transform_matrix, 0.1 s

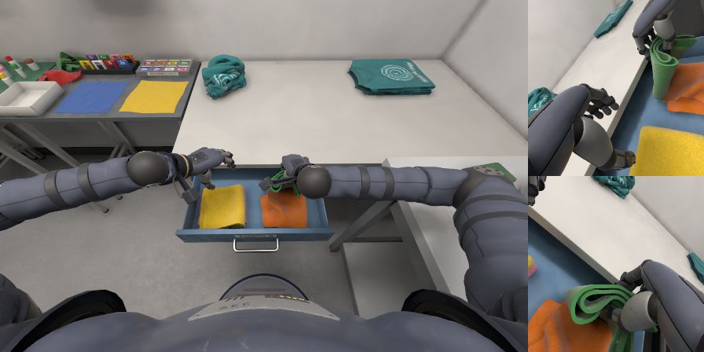R 470 -75 847, 14 2 -99, 98 12 14, 8, tips 17 38 123, 21 61 125, 5 61 124, -12 57 122, -27 58 109. L 450 128 888, 16 -14 -98, -73 65 -21, 68, tips 15 -5 125, 21 -88 125, 4 -88 125, -13 -89 122, -27 -87 110. Base. Head 0 56. Camera 121 0 1375, 56 0 -83, 0 -100 0
right matrix: -0.126 0.982 0.140 0.470 0.992 0.124 0.022 -0.075 0.004 0.142 -0.990 0.847; gripper: 0.008; thumb: 0.017 0.038 0.123; index: 0.021 0.061 0.125; middle: 0.005 0.061 0.124; ring: -0.012 0.057 0.122; little: -0.027 0.058 0.109
left matrix: -0.668 -0.728 0.158 0.450 -0.745 0.652 -0.142 0.128 0.000 -0.213 -0.977 0.888; gripper: 0.068; thumb: 0.015 -0.005 0.125; index: 0.021 -0.088 0.125; middle: 0.004 -0.088 0.125; ring: -0.013 -0.089 0.122; little: -0.027 -0.087 0.110
base: 0.000 0.000 0.000
head: -0.001 0.976

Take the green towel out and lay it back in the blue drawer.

right matrix: -0.100 0.973 0.210 0.451 0.995 0.097 0.026 -0.076 0.005 0.211 -0.977 0.838; gripper: 0.000; thumb: 0.016 0.047 0.120; index: 0.021 0.055 0.123; middle: 0.004 0.059 0.123
left matrix: -0.667 -0.728 0.159 0.450 -0.745 0.652 -0.141 0.127 -0.001 -0.212 -0.977 0.888; index: 0.021 -0.087 0.125; little: -0.028 -0.091 0.108
